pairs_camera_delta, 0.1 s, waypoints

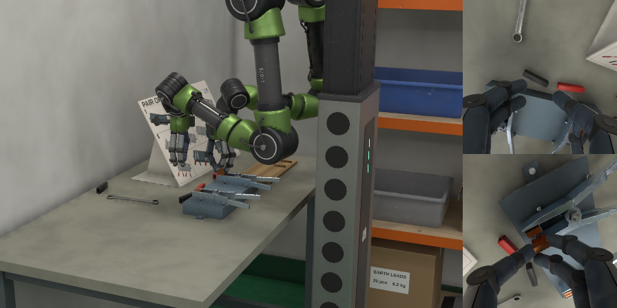R -37 41 2253, 2 100 6, 73 3 -68, 4, tips 0 -13 145, 12 17 147, -12 -1 143. L -149 14 2175, 0 96 28, 23 -27 94, 32, tips 0 25 145, 12 -24 147, -12 -24 147. Base. Camera 1549, 0 -96 -28

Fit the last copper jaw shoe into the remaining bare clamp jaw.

R: position x=-1 y=+2 z=+3 rotation rx=-0.2 ry=+0.1 rz=+0.6 grip=-4 thumb thumb_x=+0 thumb_y=+9 thumb_z=-3 index index_x=+0 index_y=-14 index_z=-5 middle middle_x=+0 middle_y=+0 middle_z=+0 | L: position x=+0 y=+0 z=+1 grip=+1 thumb thumb_x=+0 thumb_y=+0 thumb_z=+0 index index_x=+0 index_y=+0 index_z=+0 middle middle_x=+0 middle_y=+0 middle_z=+1 | base forward=+0 left=+0 turn_left=+0.0
